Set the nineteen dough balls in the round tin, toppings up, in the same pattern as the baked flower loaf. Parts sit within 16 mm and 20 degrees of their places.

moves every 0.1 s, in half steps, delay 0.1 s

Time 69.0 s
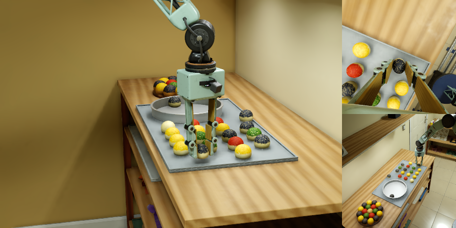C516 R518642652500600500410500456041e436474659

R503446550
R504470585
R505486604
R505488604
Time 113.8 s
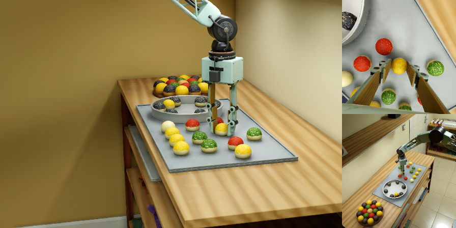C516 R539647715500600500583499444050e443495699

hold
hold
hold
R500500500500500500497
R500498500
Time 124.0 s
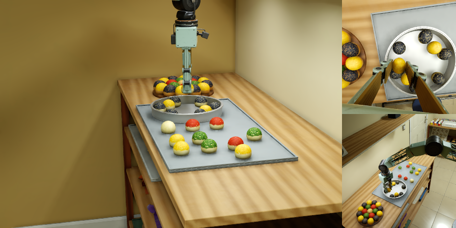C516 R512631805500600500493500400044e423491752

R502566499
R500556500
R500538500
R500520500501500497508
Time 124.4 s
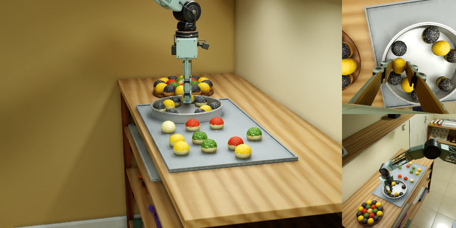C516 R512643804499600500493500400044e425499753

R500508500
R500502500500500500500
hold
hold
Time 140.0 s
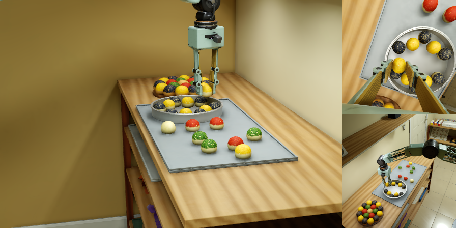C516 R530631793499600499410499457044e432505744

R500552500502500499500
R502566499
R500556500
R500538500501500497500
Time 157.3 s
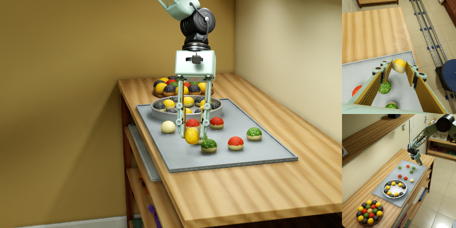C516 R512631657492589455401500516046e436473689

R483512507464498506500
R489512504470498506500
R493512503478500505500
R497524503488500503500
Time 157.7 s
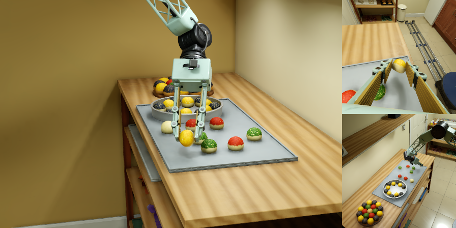C516 R508633658489574433401500516046e439484701

R498538501494500500500
R499542498
R500538500
R500524500
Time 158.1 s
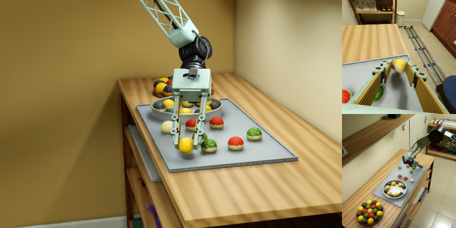C516 R507640659488568428401500516046e442493704

R500514500
R500506500
hold
hold
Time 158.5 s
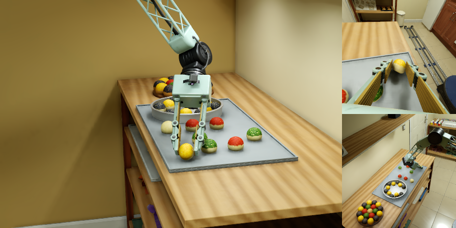C516 R507644659488568427401500516046e443496705

hold
R500500500500500500517
hold
hold
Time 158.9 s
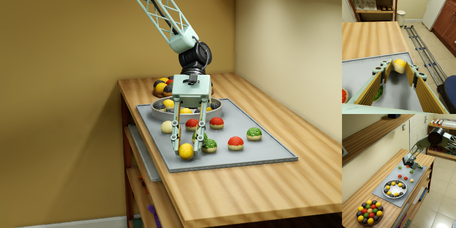C516 R507644659488568428401500516049e443496705

hold
hold
hold
R500480500500500500508
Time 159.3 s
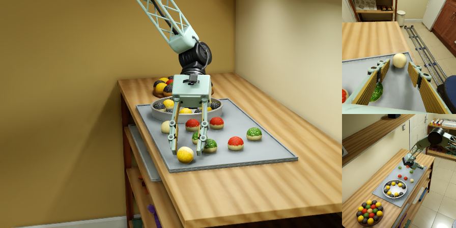C516 R507644659488568428401500516063e443496705

R500460500
R498448501
R500450500
R500468500
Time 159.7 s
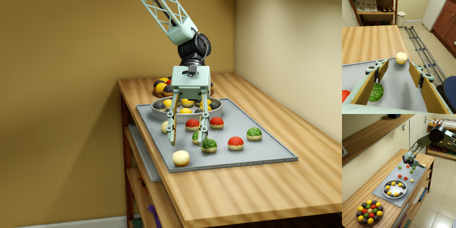C516 R507636659489568428401501515071e441490704

R500490500
hold
R499500498
R499498498500500500500
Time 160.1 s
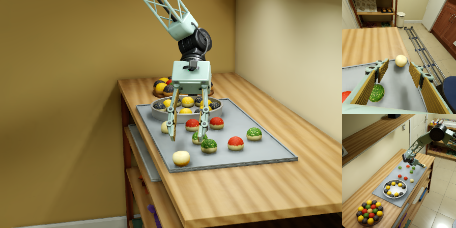C516 R507633659488568428401500516071e440487704

R500500500
hold
hold
hold
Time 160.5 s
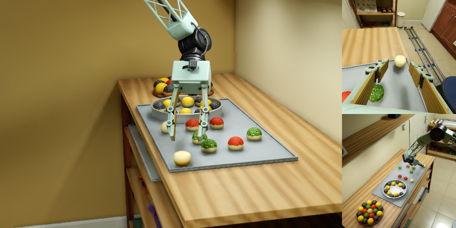C516 R507633659489568428401500516071e440487704

hold
hold
hold
hold
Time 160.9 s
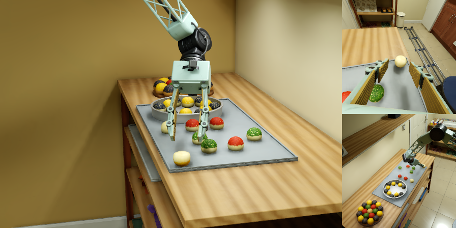C516 R507633659489568428401500516071e440487704

hold
hold
hold
hold
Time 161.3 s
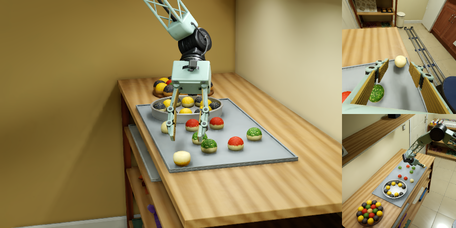C516 R507633659489568428401500516071e440487704

hold
R500500500498498501494
R495502498491490499500
R488504496483482500500
R484504498478478500500
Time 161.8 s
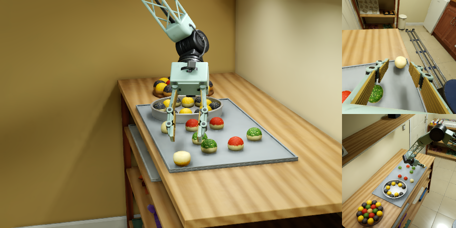C516 R506633658492565425401501511065e440487705

R487504499476476499500
R486504497476478499500
R487506499477478501500
R486506497477478501500
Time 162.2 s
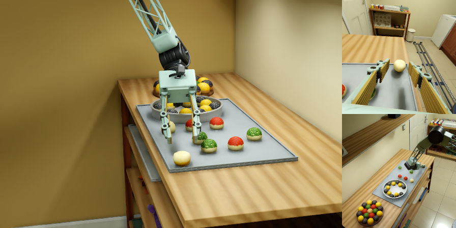C516 R503634658504553416400502496065e439489713

R487510494478478500500
R494526481487486499500
R504544466
R508548460
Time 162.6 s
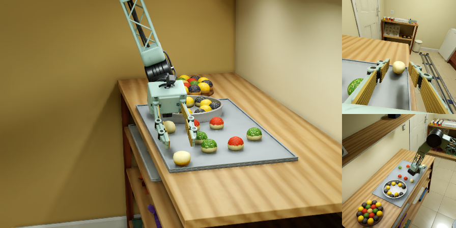C516 R501637656518541411402501481065e439495717

R505540470
R502526484500500500500
R503514490500500500481
R500506496
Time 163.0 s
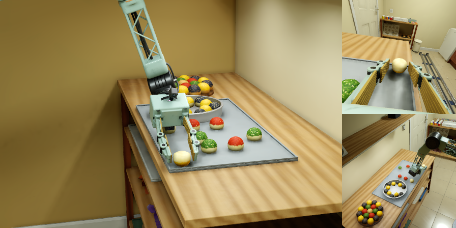C516 R503646649517540410402500482065e443503713

hold
R500502500
hold
hold
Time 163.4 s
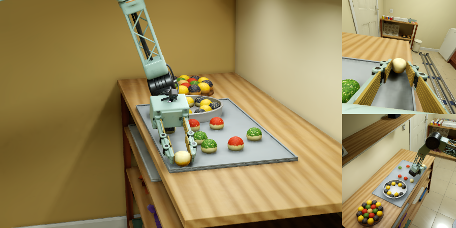C516 R502646648517540410402500482047e443504713

hold
hold
R500500500500500500495
hold
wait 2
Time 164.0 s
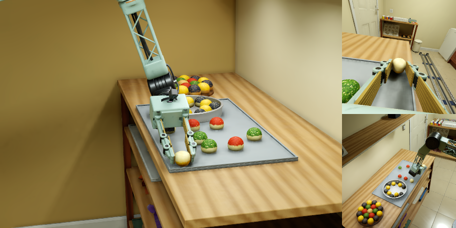C516 R502646648517540410402500482045e443504713

hold
hold
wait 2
R500492500
R500482500
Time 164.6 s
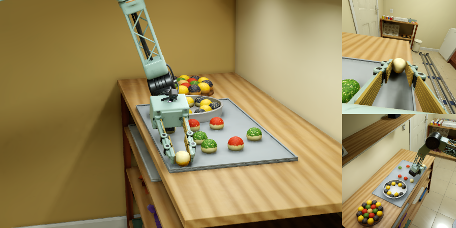C516 R502646648517541410402500482042e443503713

R500472500504500500500
R501468502510502503500
R501468502517506504500
R503474503523508504500
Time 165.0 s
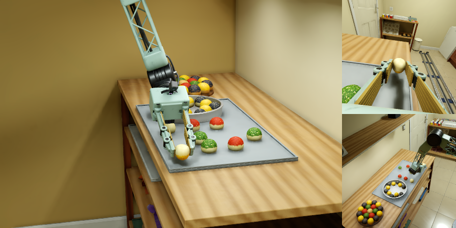C516 R502640649516545412402500482042e442497711

R503480503530510505500
R504484505535512505500
R504490505536512505500
R504494505536512503500
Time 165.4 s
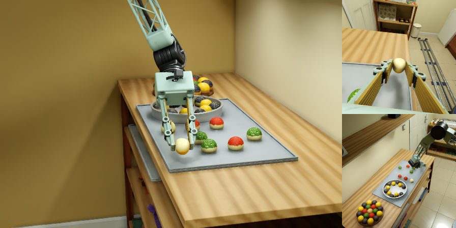C516 R503636650508563423401500490042e438483704

R503498503538512502500
R503498503538510502500
R501498502537510500500
R503496503537512500500
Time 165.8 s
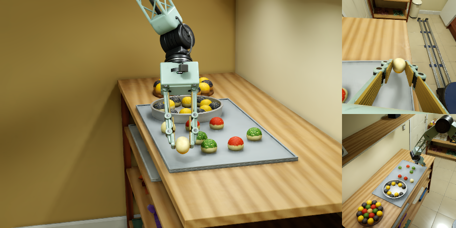C516 R504636650501581441400500498042e435472693

R503498503539512499500
R503498503539512499500
R501498502538510498500
R503500503538510498500
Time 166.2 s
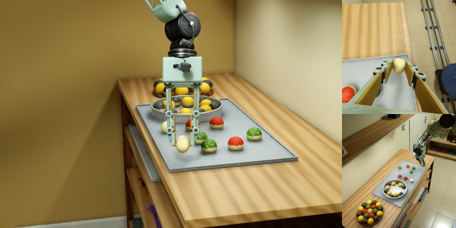C516 R504635651498593464400500506042e432465681

R501500502540512497500
R501500502539512495500
R501500502539510495500
R501500502538510493500
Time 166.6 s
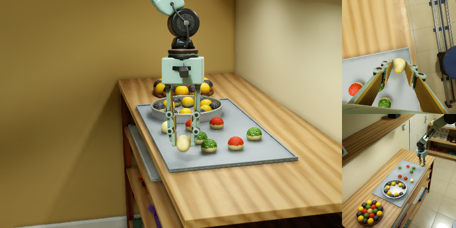C516 R504635652499599489401500514042e430461667

R501502502538512493500
R501500502538512493500
R501500502537512491500
R499502503537510491500
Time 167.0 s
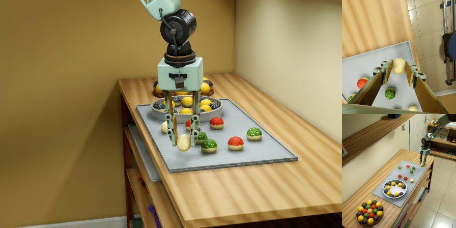C516 R505635653504599515403500523042e428460654

R499502503537510491500
R501504502537512489500
R499502503539512489500
R497502503538510487500
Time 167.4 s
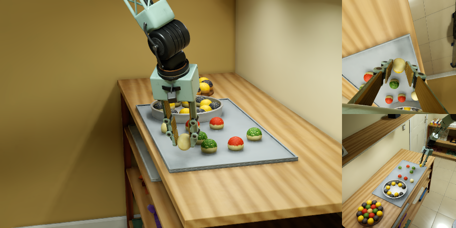C516 R505635654512592538405500531042e427462640

R500504504536510488500
R500504504536512488500
R500504504537512485500
R498506505536510483500
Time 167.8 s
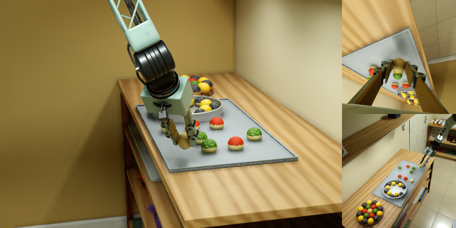C516 R505636654522580555407500537042e426468628

R499504503534510484500
R498506505534512484500
R499504507536512483500
R500504504536512481500
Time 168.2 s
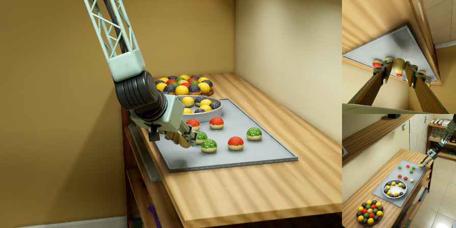C516 R504637656537559572411500546042e427478616

R498506505534510482500
R499506507534510482500
R500510506529510482500
R498516505524508484500
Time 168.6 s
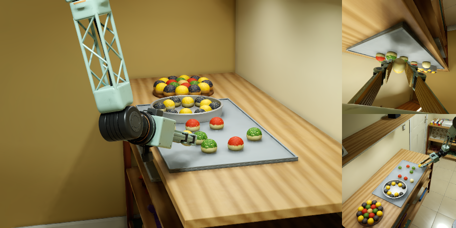C516 R505637657549536579415500553042e430493607

R497518503519506488500
R498522501514504492500
R500526500
R498528501
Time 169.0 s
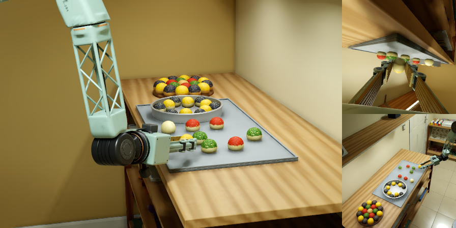C516 R504642658554523581417500556042e432506603

R501526502
R500522500500502500500
R500514500
R498506501500500500521
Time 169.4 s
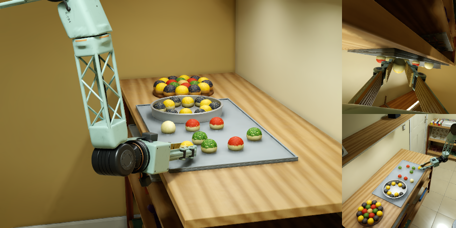C516 R504647658555522581417500556042e433513602

hold
R500502500
hold
hold
